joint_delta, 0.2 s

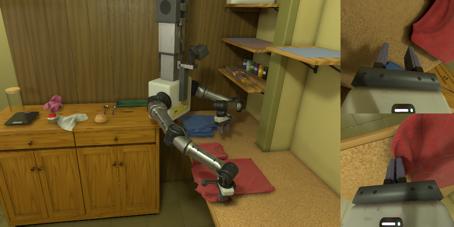R joints 85 41 -103 40 108 -84 -45, 635 -478 40, -12 14 -98, -66 73 19, 3. L joints 71 25 -73 126 68 -108 66, 404 52 124, 21 1 -98, -44 -89 -10, 40. Torso joints 413. Base. Camera 955 -1431 891, -51 77 -39, 83 56 2

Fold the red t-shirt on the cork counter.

R517521507547486493529498 L501499501500501499501500 T499
